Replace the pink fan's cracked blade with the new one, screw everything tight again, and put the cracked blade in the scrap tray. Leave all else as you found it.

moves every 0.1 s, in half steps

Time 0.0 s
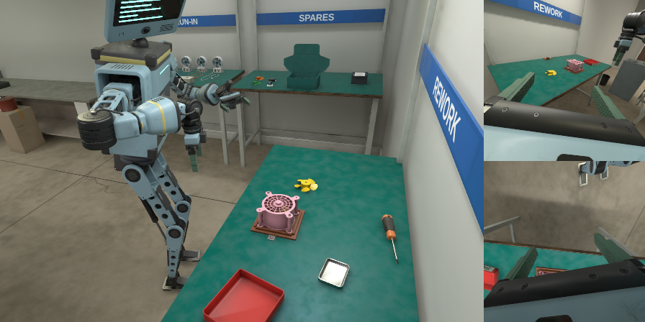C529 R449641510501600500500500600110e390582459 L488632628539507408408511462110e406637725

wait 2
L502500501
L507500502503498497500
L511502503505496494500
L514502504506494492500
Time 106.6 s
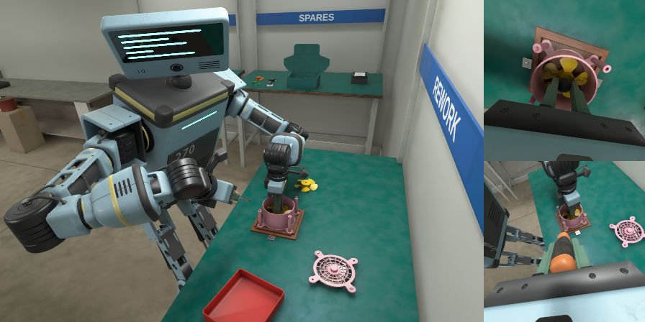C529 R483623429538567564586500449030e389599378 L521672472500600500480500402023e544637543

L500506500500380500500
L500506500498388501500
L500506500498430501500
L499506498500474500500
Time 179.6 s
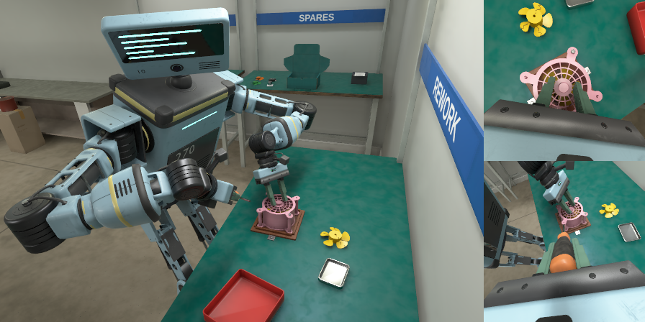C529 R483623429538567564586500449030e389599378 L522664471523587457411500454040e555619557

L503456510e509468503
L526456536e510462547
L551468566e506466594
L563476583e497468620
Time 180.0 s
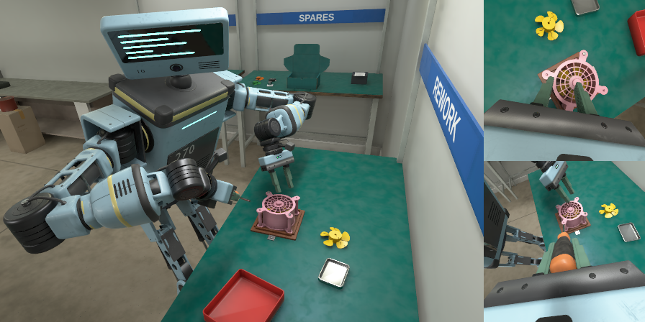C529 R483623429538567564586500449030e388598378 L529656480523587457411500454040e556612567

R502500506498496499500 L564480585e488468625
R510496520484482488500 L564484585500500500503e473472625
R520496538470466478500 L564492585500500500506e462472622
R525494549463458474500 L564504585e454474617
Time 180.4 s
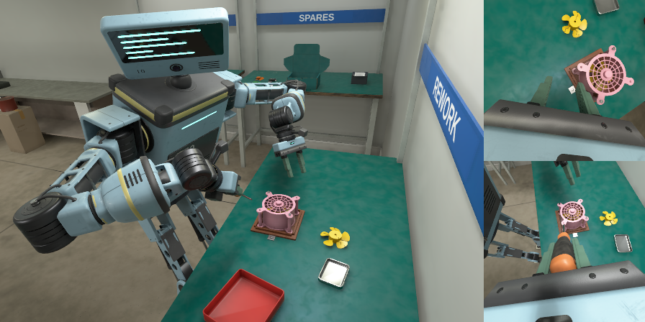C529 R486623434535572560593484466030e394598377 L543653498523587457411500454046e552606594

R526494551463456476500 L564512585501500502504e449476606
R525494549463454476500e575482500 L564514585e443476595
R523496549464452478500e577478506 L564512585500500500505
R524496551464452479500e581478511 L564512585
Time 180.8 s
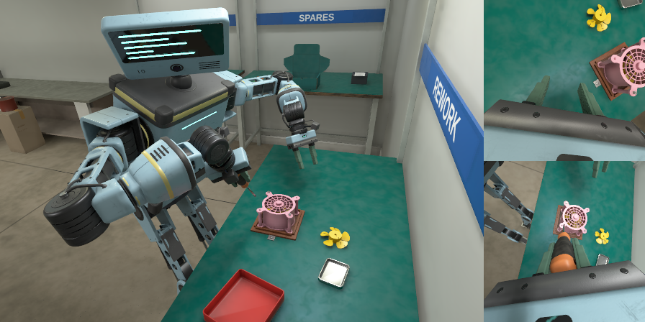C529 R492622445529582549593463506030e410595377 L557656517522587457411500454055e540600615

R525498553467450481500e584480516 L560514580
R525502553468448483500e586482520 L538510549
R527500553468448485500e588478528 L513502517
R527500553469448487500e588476534
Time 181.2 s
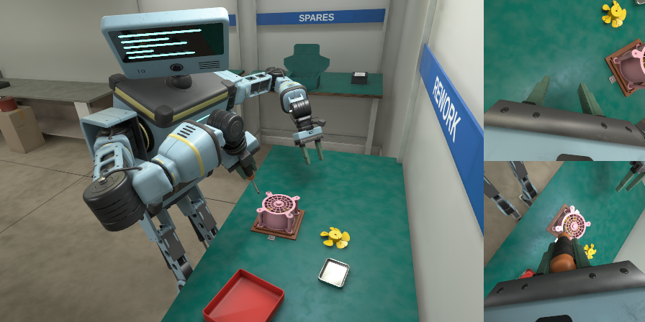C529 R497622456523589538577459549030e429590381 L564657526522587457411500454055e532598623

R525500553471446486500e583472539
R525502555471444488500e583476546
R525502555472444492500e583480552
R525504555473444494500e578478556
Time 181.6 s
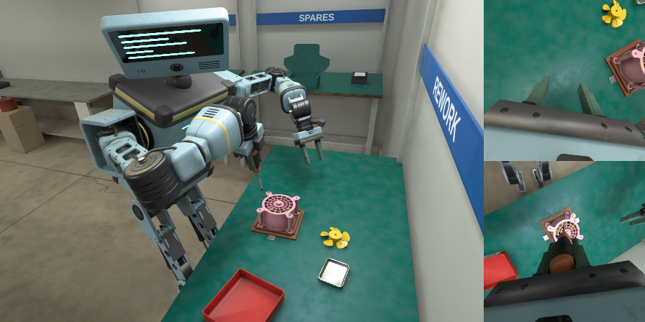C529 R503623468516595527546469583030e447585391 L564657526522587457411500454055e532598623

R525508555474444496500
R525508555475442495500
R523512556477442499500
R523514554477442501500
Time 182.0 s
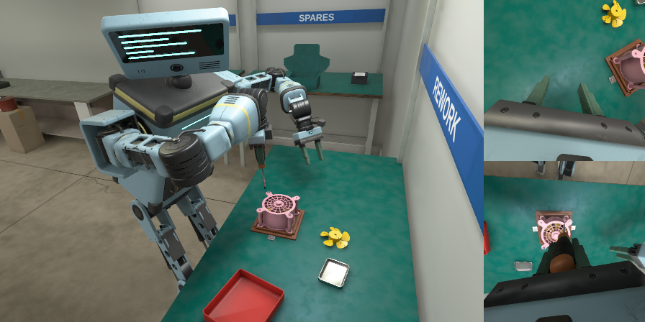C529 R508625480509599514505485599030e462582405 L564657525522587457411500454055e532598623

R522518552478440503500
R522520552478440505500
R521520548480444504500
R511512530489464504500
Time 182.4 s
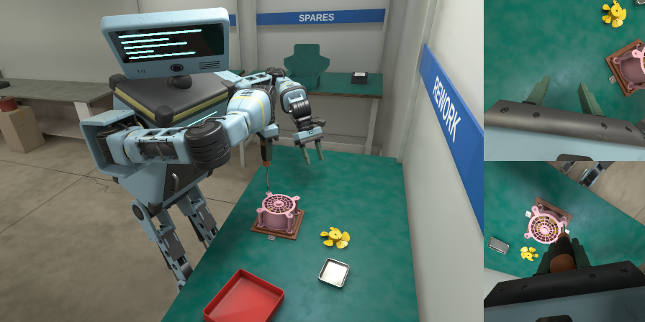C529 R513629490503600502464499593030e474581421 L564657526522587457411500454055e532598623

R503504510
hold
hold
hold
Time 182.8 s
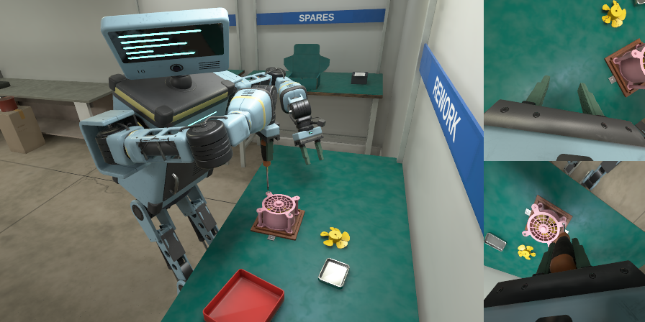C529 R513629490502600502463499593030e475581423 L564657525522587457411500454055e532598623

hold
L501500502
hold
hold
hold
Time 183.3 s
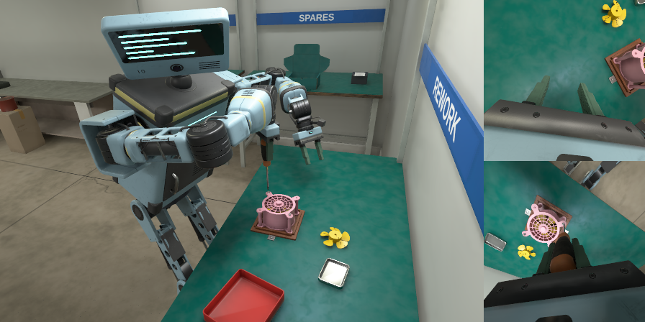C529 R513629490502600502463499593030e475581422 L564657526522587457411500454055e532598623

R501504498
R503510497
R501516498
R502520499500508500500
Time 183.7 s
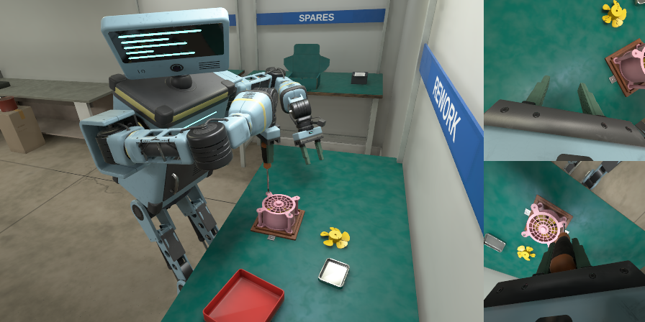C529 R513632490502600502463499593030e475582422 L564657526522587457411500454055e532598623

R500514500499548498500
R499510498499592498500e498486501 L500502500
R501510498501614498500e499484504
R501510498501618498500e499486504
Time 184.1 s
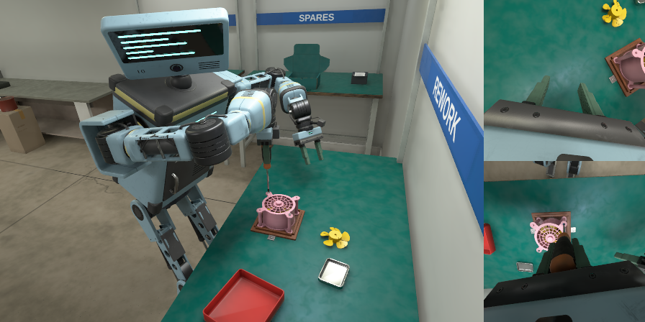C529 R513632490503600500528499596030e475580423 L564657526522587457411500454055e532598623

R501510498499618498500e500484508
R501510498499618498500
R499510498499620498500
R499510498499620498500
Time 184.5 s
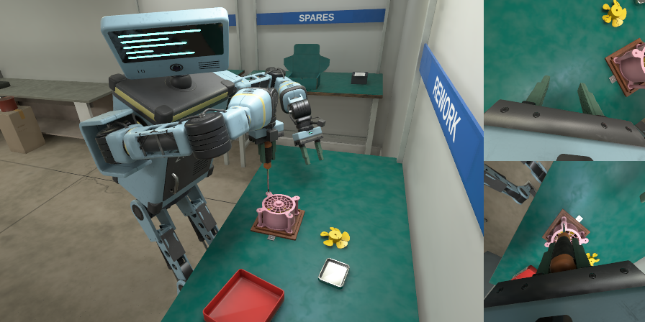C529 R513632490501600498591500541030e474576424 L564658526522587457411500454055e532598623

R499510498499618498500
R499510498499618498500e499480509
R499510498498618499500
R499510498498618499500
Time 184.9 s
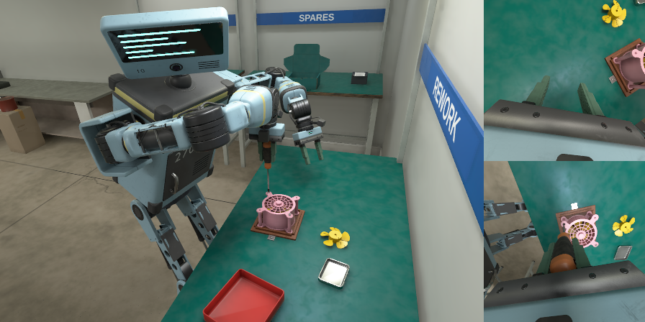C529 R513632490499600498590500457030e474572425 L564657526522587457411500454055e532597623

R499510498498620499500
R499510498499620498500
R499510498498618499500e494472508
R499508498498618499500e496474507
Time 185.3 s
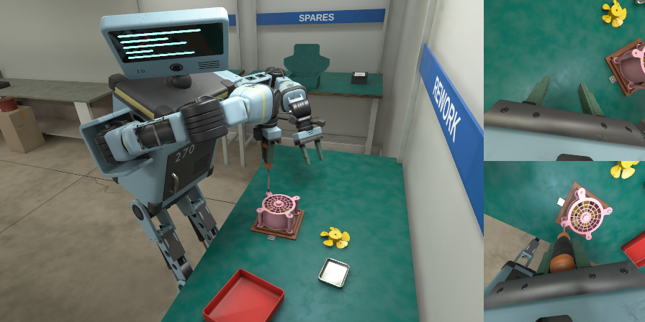C529 R512632490497600500526500403030e473568426 L564658526522587457411500454055e532598623

R500508500498620499500e494478508
R501508498499620498500e492472509
R501508498499618498500
R501508498499618498500
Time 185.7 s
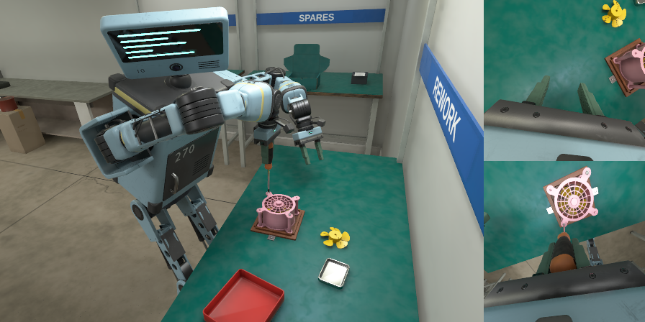C529 R512632490497600502442500418030e471562427 L564657526522587457411500454055e532597623

R502508499498620499500
R502508499498612499500
R501508498498570499500
R501508498499526498500
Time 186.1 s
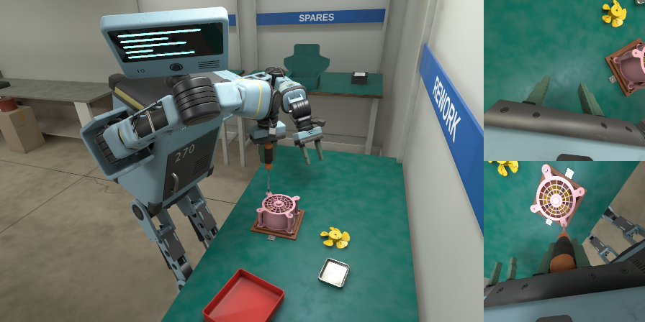C529 R512632491498600503405499468030e469556430 L564657526522587457411500454055e532597623

hold
hold
R500500500
R501494502498494499500
R499492502498452501500
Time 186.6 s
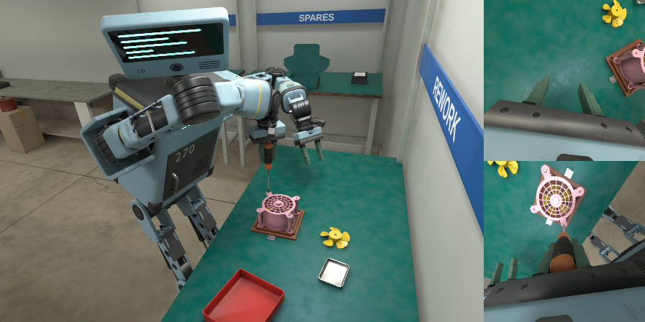C529 R512632491498600503406499467030e469556430 L564658526522587457411500454055e532597623

R498494501498408501500
R496498499501388502500
R498500499501384502500
R498500499499382502500
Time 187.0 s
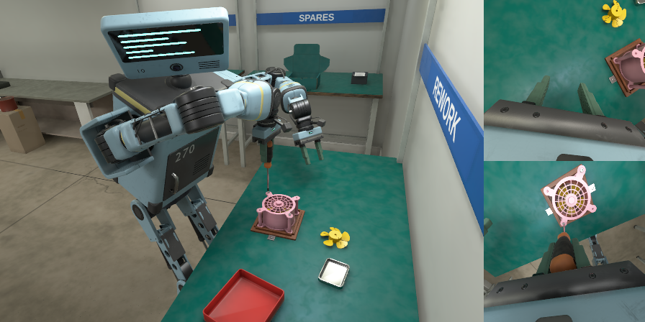C529 R512631490497600501454500411030e471562427 L564657526522587457411500454055e532597623

R498500499499382502500e506522494
R498500501501382502500
R499502498501384502500
R499500498501384502500
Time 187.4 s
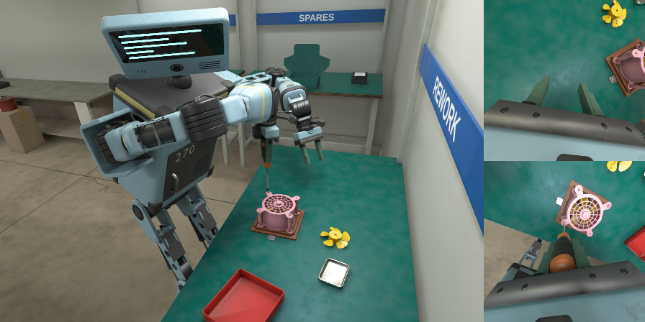C529 R512631490497600498538500407030e473568426 L564657526522587457411500454055e532598623

R499500498501382502500
R501500498498382501500
R501500498498382501500e503516495
R502502499499382502500
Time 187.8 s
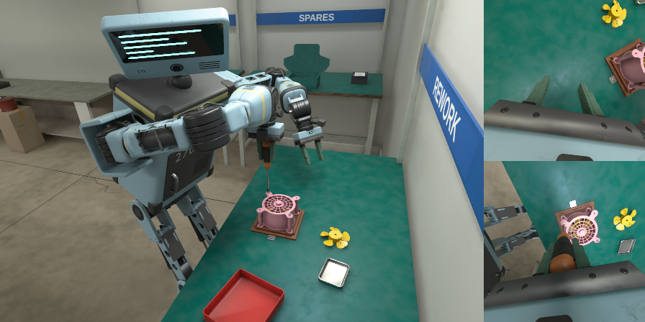C529 R512631489500600497595499469030e474572425 L564657526522587457411500454055e532598623

R502500499501382504500
R502500501501384502500
R502500499499384502500
R501500502499382502500
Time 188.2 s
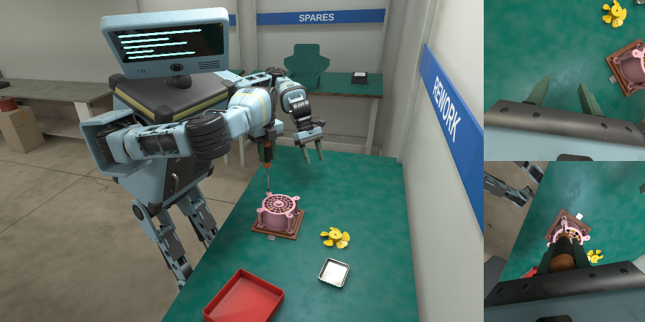C529 R512631489502600497585500552030e474577424 L564657526522587457411500454055e532598623

R502502501501382502500e500512494
R502500501501382502500
R501500502499382502500
R501500504499382502500
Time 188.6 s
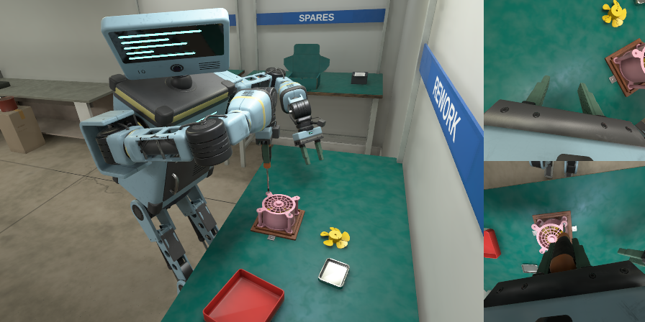C529 R513631490503600500515500599030e475580422 L564657526522587457411500454055e532598623

R501502504501390502500
R501510502500430500500
R499516498500482500500
R499512498499544498500
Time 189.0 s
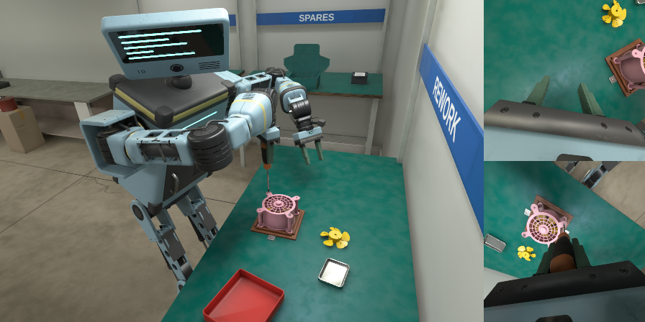C529 R513632490503600502464500593030e475583422 L564657526522587457411500454055e532598623

R499512498499592498500
R501512496500614500500
R501512496500620500500e499486502
R499512496499622498500e500484506
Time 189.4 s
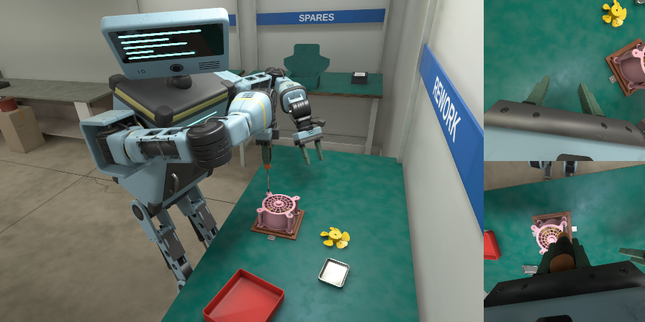C529 R513632490503600500537499593030e475580423 L564658526522587457411500454055e532598623

R497512497499622498500e500484506
R497512497499620498500
R497512497498620499500
R497512497498620501500
